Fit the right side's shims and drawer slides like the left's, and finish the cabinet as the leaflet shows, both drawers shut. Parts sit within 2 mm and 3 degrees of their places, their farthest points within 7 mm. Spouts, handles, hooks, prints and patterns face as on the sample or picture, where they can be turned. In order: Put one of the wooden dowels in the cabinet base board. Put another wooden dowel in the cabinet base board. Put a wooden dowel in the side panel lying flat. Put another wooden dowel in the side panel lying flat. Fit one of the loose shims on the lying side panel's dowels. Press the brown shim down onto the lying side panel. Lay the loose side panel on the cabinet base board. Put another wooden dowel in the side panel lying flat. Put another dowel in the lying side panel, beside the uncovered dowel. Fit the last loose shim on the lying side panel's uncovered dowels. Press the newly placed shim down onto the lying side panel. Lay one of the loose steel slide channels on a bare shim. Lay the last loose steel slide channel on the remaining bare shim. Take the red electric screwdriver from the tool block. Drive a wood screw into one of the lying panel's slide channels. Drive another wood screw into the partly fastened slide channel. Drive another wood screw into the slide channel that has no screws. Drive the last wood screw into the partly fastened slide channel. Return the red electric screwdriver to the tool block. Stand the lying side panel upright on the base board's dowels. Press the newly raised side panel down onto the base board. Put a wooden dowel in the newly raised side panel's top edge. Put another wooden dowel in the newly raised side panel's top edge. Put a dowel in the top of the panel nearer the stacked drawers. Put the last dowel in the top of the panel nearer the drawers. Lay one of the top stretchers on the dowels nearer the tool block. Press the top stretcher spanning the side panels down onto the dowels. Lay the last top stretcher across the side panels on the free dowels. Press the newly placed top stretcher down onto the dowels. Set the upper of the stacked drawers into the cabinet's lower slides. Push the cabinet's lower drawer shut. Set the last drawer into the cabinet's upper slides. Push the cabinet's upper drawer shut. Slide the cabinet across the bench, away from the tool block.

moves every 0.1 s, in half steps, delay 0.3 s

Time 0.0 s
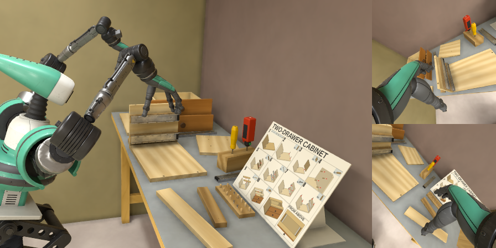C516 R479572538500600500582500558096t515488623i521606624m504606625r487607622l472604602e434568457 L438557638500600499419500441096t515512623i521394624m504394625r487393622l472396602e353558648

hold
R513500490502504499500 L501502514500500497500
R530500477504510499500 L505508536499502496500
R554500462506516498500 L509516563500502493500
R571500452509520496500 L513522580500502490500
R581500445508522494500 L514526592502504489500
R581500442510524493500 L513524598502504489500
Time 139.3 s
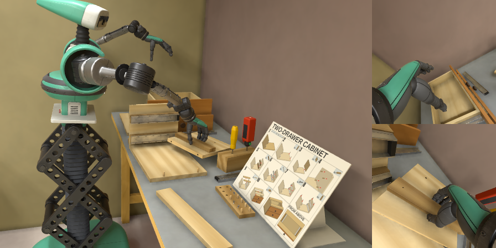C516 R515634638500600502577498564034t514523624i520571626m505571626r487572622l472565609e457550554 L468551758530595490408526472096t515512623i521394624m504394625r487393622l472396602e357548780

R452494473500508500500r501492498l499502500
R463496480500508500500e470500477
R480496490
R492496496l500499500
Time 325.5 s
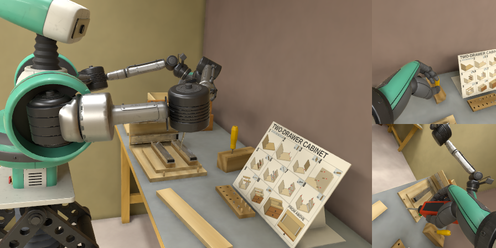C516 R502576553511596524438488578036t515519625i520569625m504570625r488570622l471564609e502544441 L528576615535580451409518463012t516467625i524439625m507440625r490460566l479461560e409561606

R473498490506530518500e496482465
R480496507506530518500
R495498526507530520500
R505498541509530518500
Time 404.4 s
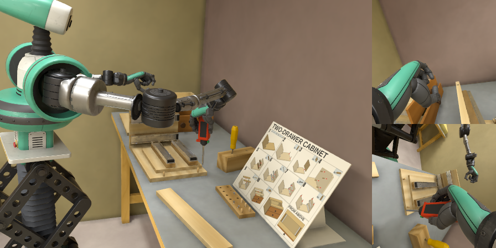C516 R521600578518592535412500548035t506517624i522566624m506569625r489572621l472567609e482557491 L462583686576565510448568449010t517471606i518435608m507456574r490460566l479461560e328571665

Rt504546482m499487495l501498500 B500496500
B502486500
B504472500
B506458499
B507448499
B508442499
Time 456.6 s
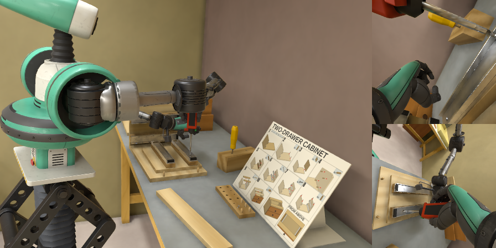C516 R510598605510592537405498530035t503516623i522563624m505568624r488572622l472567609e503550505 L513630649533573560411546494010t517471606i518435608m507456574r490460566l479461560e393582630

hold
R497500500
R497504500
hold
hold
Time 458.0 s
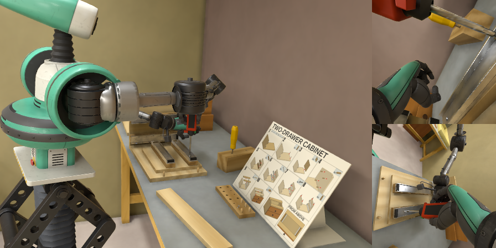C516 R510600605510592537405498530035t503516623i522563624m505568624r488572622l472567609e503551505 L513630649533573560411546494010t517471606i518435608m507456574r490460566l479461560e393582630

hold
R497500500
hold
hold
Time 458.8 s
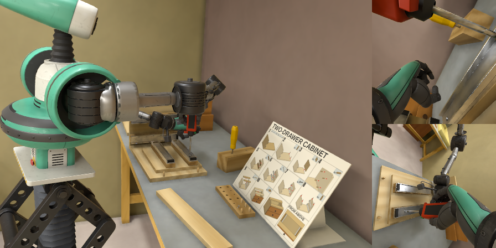C516 R510601605510592537405498530035t503516623i522563624m505568624r488572622l471567609e503552505 L513630649533573560411546494010t517471606i518435608m507456574r490460566l479461560e393582630

hold
R500500497
hold
hold
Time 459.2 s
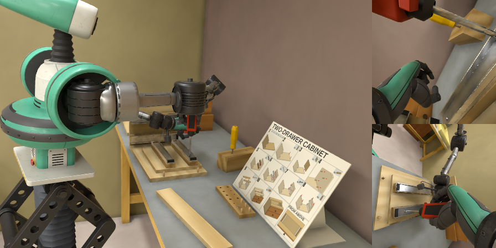C516 R510601604510592537405498530035t503516623i520564624m506568624r488572622l471566609e503552505 L513630649533573560411546494010t517471606i518435608m507456574r490460566l479461560e393582630

hold
R497500500500510500500
R497500500500518500500
R497500500500514500500
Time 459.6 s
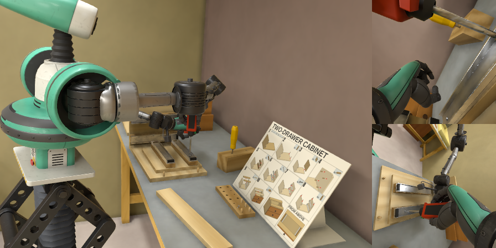C516 R510601604510592537405498530035t503516623i520564624m506568624r488572622l471566609e503552505 L513630649533573560411546494010t517471606i518435608m507456574r490460566l479461560e393582630

hold
hold
hold
R498500501500510500500e504490492
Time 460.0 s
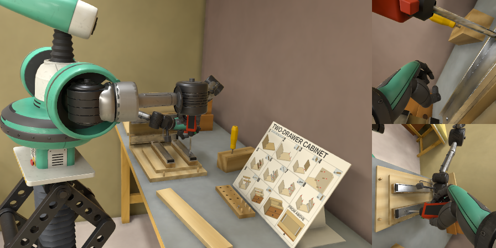C516 R510601604513592536408498538035t503516623i520564624m506568624r488572622l471566609e505551502 L513630649533573560411546494010t517471606i518435608m507456574r490460566l479461560e393582630

R498500501500518500500e508488487
R498500501500514500500
hold
Rr499495499l502498500
hold
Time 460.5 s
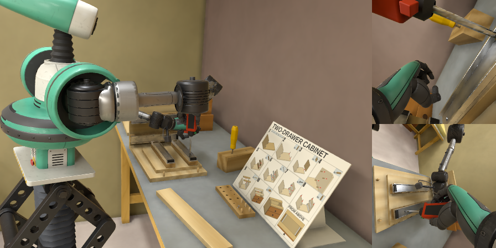C516 R510601605516592535411498545035t503516623i520564624m506568624r488572622l471566609e506550500 L513630649533573560411546494010t517471606i518435608m507456574r490460566l479461560e393582630

R500500500500502500500
R498500501500510500500
R498500501502518499500
hold
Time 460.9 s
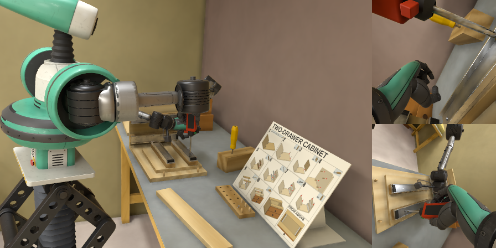C516 R509601605516592535411498546035t503516623i520564624m506568624r487572622l471566609e506550500 L513630649533573560411546494010t517471606i518435608m507456574r490460566l479461560e393582630

R500500500500506500500
hold
R500500500500500500500
R500500500500500500500
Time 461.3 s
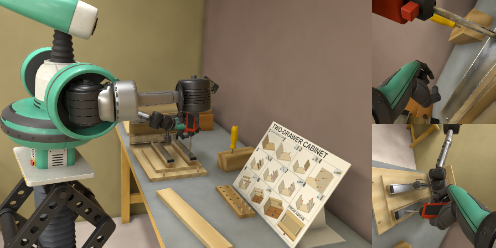C516 R509601605519592534416498554035t503516623i520564624m506568624r487572622l471566609e506548498 L513630649533573560411546494010t517471606i518435608m507456574r490460566l479461560e393582630

R498500501500508500500
R497500502500516500500
R498500501500514500500e501482492
hold
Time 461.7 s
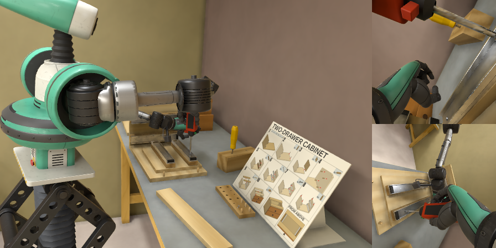C516 R509601605519592534416498555035t503516623i520564624m506567624r487572622l471566609e507548498 L513630649533573560411546494010t517471606i518435608m507456574r490460566l479461560e393582630

hold
hold
R498500501500510500500
R497500502500518500500
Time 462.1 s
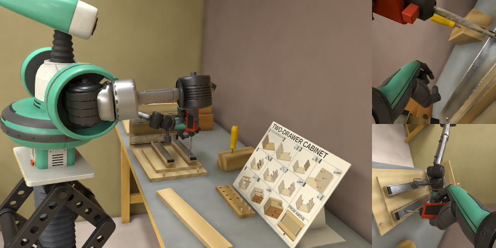C516 R509601605522592532421498561035t503516623i520564624m506567624r487572622l471566609e507546497 L513630649533573560411546494010t517471606i518435608m507456574r490460566l479461560e393582630

R496500501500514500500
hold
hold
hold
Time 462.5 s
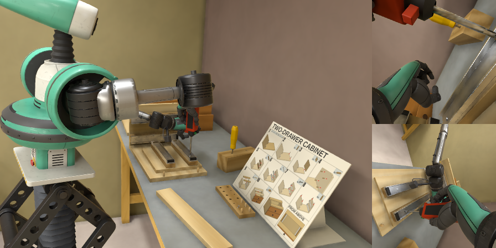C516 R509601605524592530426498567035t503516623i520564624m506567624r487572622l471566609e507544496 L513630649533573560411546494010t517471606i518435608m507456574r490460566l479461560e393582630

R498500501500510500500
R498500504500518500500
R497500502500514500500
hold
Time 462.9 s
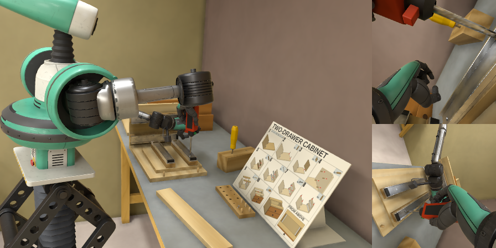C516 R509601605525592530427498568035t503516623i520564624m506567624r487572622l471566609e507543496 L513630649533573560411546494010t517471606i518435608m507456574r490460566l479461560e393582630

Rt505548483i501479491m499488495r501494499l501498500
hold
hold
Ri498482492
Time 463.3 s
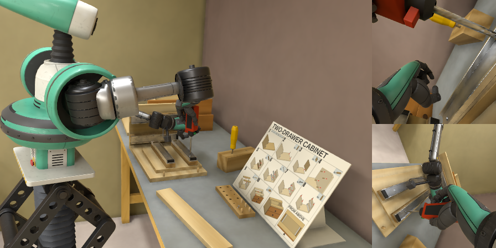C516 R509601606528592528433498574035t503516623i520564624m506567624r487572622l471566609e506541496 L513630649533573560411546494010t517471606i518435608m507456574r490460566l479461560e393582630

R496500498
hold
hold
hold
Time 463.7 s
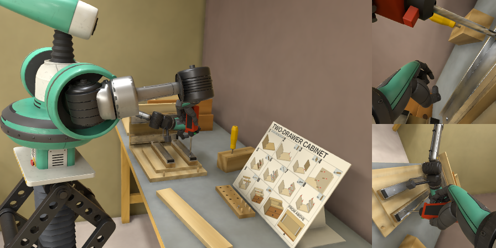C516 R509601606528592528432498574035t503515623i522563624m505567624r488572621l471566609e507541496 L513630649533573560411546494010t517471606i518435608m507456574r490460566l479461560e393582630

hold
R497500500
hold
hold
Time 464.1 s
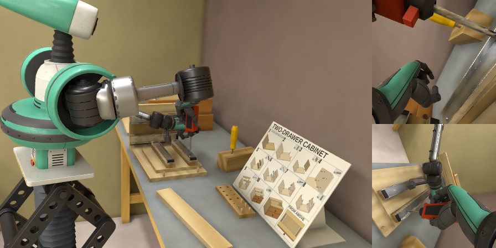C516 R509601606528592528432498574035t502516623i521563624m505567624r488571622l471566609e507540495 L513630649533573560411546494010t517471606i518435608m507456574r490460566l479461560e393582630

hold
R500498500
R500496500
hold
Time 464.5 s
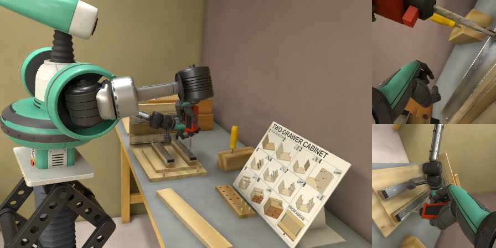C516 R508601606528592528432498574035t502516623i521563624m505567624r488571621l471566609e507540496 L513630649533573560411546494010t517471606i518435608m507456574r490460566l479461560e393582630

hold
R500494500
Rt507548484i499481493m500488496
hold
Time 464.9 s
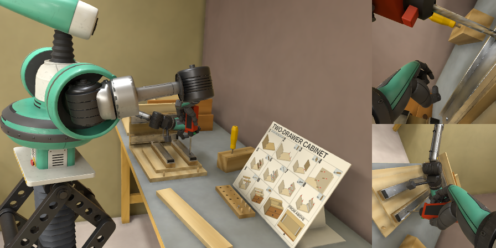C516 R509601606528592528432498574035t503516623i521563624m505567624r488572622l471566609e507540496 L513630649533573560411546494010t517471606i518435608m507456574r490460566l479461560e393582630

R499496498
hold
hold
hold
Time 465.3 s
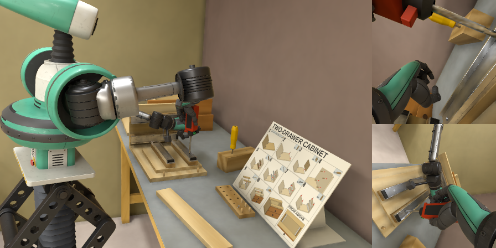C516 R509601606527592527432498574035t504516624i521564624m505568624r488572622l471566609e507541496 L513630649533573560411546494010t517471606i518435608m507456574r490460566l479461560e393582630

hold
R502498499
hold
R502498499
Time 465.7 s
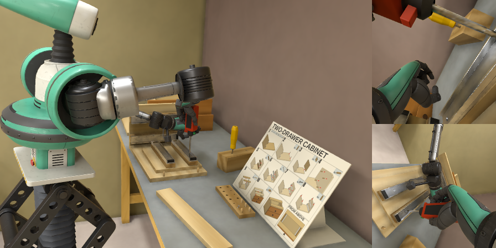C516 R509601606527592528432498574035t504516624i521564624m505568624r488572622l471566609e507541496 L513630649533573560411546494010t517471606i518435608m507456574r490460566l479461560e393582630

hold
hold
hold
hold
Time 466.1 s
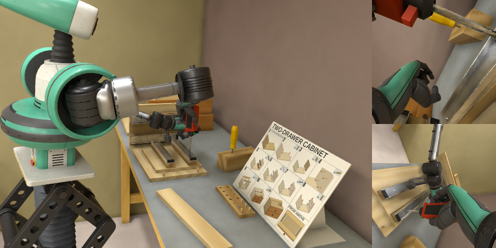C516 R509601606527592528432498574035t504516624i521564624m505568624r488572622l471566609e507541495 L513630649533573560411546494010t517471606i518435608m507456574r490460566l479461560e393582630

Rt505548483i499480492m500487495
R499500498
hold
hold
R498500501500512500500
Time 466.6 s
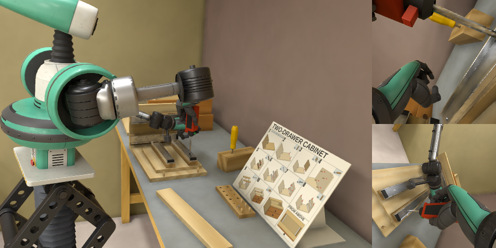C516 R509601606527592528432498574035t504516624i521564624m505568624r488572622l471566609e507541495 L513630649533573560411546494010t517471606i518435608m507456574r490460566l479461560e393582630

R497500502500522500500
R497500502500516500500
R498500501500506500500
R500500500
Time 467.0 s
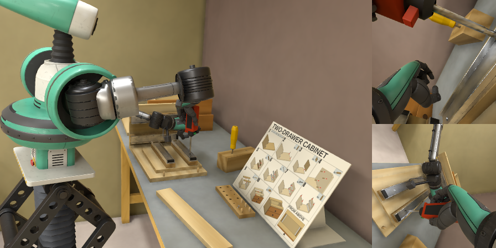C516 R509601606529592526437498577035t503516623i521564624m504568624r488572622l471566609e506538496 L513630649533573560411546494010t517471606i518435608m507456574r490460566l479461560e393582630

hold
R499500498500502500500e498492501
R498500501500512500500e490472507
R495500504500520500500
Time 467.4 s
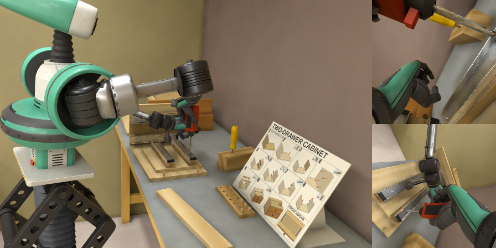C516 R509601606530592525441498580035t503516623i521564624m504568624r488572622l471566609e506537496 L513630649533573560411546494010t517471606i518435608m507456574r490460566l479461560e393582630

R497500502500516500500
R498500501
hold
hold
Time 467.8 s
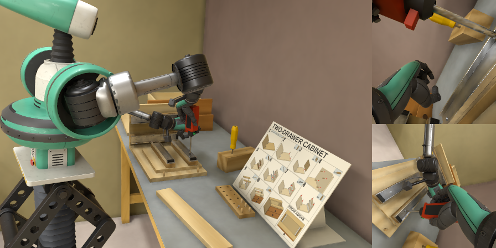C516 R509601606533592522449498586035t503516623i521564624m504568624r488572622l471566609e504531498 L513630649533573560411546494010t517471606i518435608m507456574r490460566l479461560e393582630

R498500501500512500500e492484506
R498500504500522500500
R497500502500516500500e488480511
R498500501
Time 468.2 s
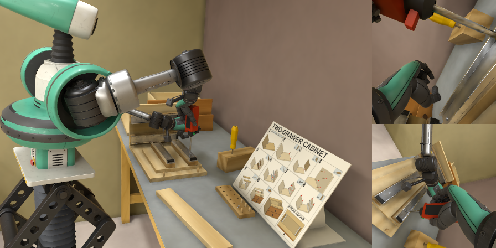C516 R509601606533592521452498588035t503516623i521564624m504568624r488572622l471566609e503530498 L513630649533573560411546494010t517471606i518435608m507456574r490460566l479461560e393582630

hold
hold
R498502501500512500500e490486510
R498502504500522500500
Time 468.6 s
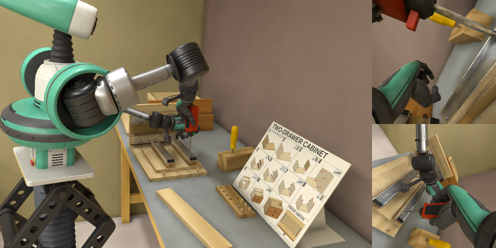C516 R509601607535592518459498591035t503516623i521564624m504568624r488572622l471566609e501527499 L513630649533573560411546494010t517471606i518435608m507456574r490460566l479461560e393582630

R497500502500516500500l503498500
hold
R500502500498502501500
hold
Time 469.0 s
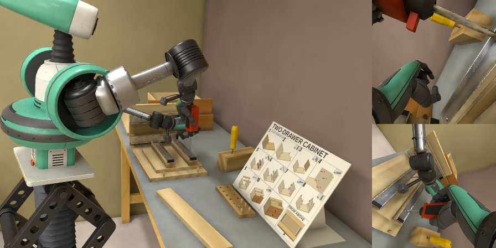C516 R509601607537592515468497595035t503516623i521564624m504568624r488572622l471566609e498523502 L513630649534573560411546494010t517471606i518435608m507456574r490460566l479461560e393582630

hold
R501502502500512500500e495496506
R501502504500522500500
R501502504500518500500e488490511
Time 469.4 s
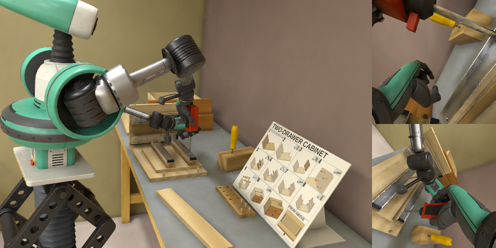C516 R509601607537592514468498595035t503516623i521564624m504568624r488572622l472566609e498522502 L513630649533573560411546494010t517471606i518435608m507456574r490460566l479461560e393582630

hold
hold
hold
R500498500l501498500
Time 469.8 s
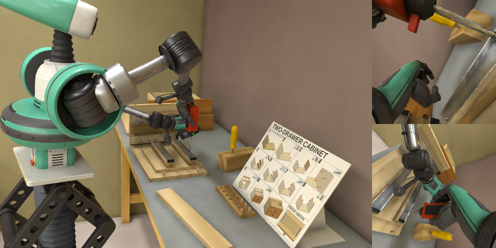C516 R509601608538592511478497598035t503516623i521564624m504568624r488572622l472566610e496521504 L513630649534573560411546494010t517471606i518435608m507456574r490460566l479461560e393582630

R500496500
Re506508495
hold
hold
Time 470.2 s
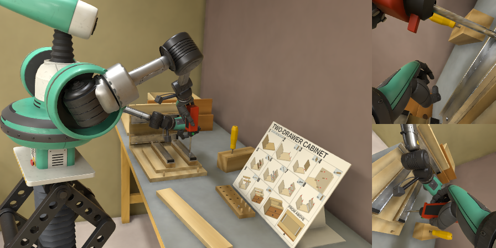C516 R509601608538592511479497598035t503516623i521564624m504568624r488572622l471566610e496521504 L513630649533573560411546494010t517471606i518435608m507456574r490460566l479461560e393582630

hold
hold
R500494500
Re506508498
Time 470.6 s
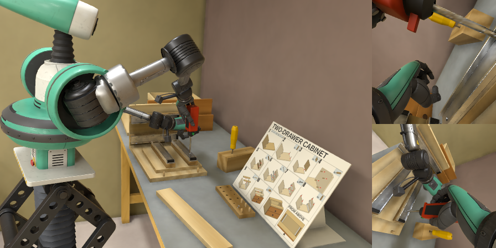C516 R509601608538592511479497598035t503516623i521564624m504568624r488572622l471566610e497522503 L513630649533573560411546494010t517471606i518435608m507456574r490460566l479461560e393582630

hold
R499496498
hold
hold
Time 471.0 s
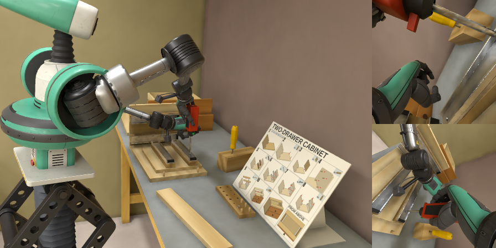C516 R509600608538592511479498598035t503516623i521564624m504568624r488572622l471566610e498523503 L513630649533573560411546494010t517471606i518435608m507456574r490460566l479461560e393582630

hold
R500500500e506510498
Re510518497
R500500500
R499500498e509516498
